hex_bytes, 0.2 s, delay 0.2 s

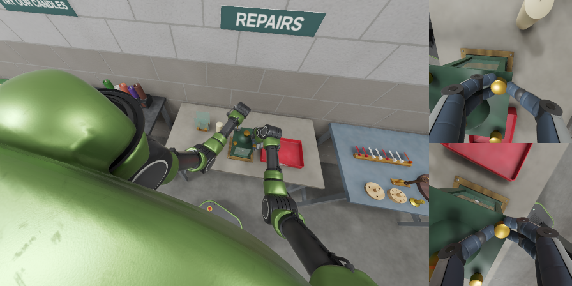R 258 819 426, 2 100 -7, 32 -7 -94, 12, tips 0 -16 143, 12 13 145, -12 15 145. L 157 819 571, -1 100 -7, 20 7 98, 13, tips 0 15 143, 12 -15 145, -12 -15 146. Base. Camera 1018, 0 88 48, 100 0 0

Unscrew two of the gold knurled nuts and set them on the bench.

7F98097F580E8672D8FFF8008008008008008008008008008088037FF7F97AA2C6FF4800800800800800800800800800800800800
